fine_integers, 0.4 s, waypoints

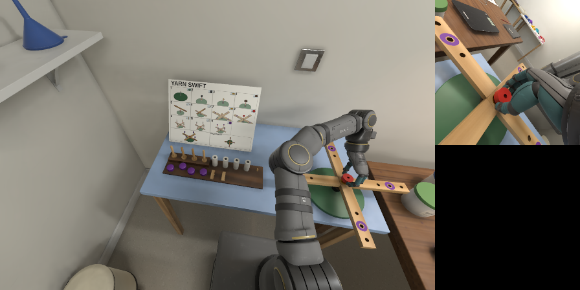R 414 -247 116, 0 0 -100, -98 -21 0, 29, tips 12 18 104, 18 59 105, 3 59 105. Base. Camera 17 171 683, 64 11 -76, 17 -99 0
41436,-24654,11596,24458,-19714,69,2859,1175,1757,10431,1815,5877,10522,317,5876,10544,0,0,0

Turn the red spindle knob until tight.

41372,-24630,11644,29479,-10931,-23,3507,1186,1399,10418,1808,6319,10528,277,6360,10554,-14,-7,1
